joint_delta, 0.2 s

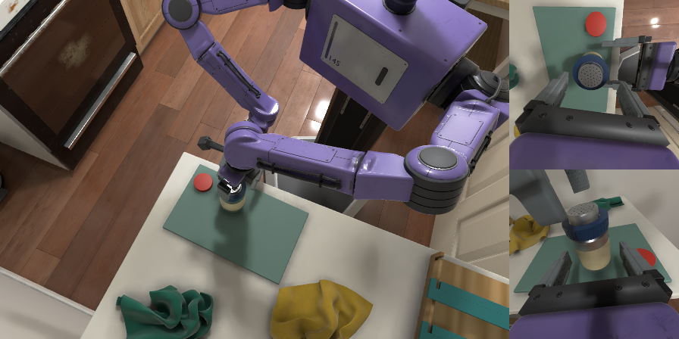R joints 84 40 44 126 -55 85 98, 461 -78 81, 89 36 -29, 37 -93 -1, 89. L joints 109 9 67 87 89 78 -33, 488 -51 169, 3 -10 -99, -99 -14 -2, 90. Torso joints 774. Base. Camera 713 191 992, -31 -26 -92, -69 72 3

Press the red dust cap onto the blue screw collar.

R584596468615638460448478 L521652536665493407588500 B500500500
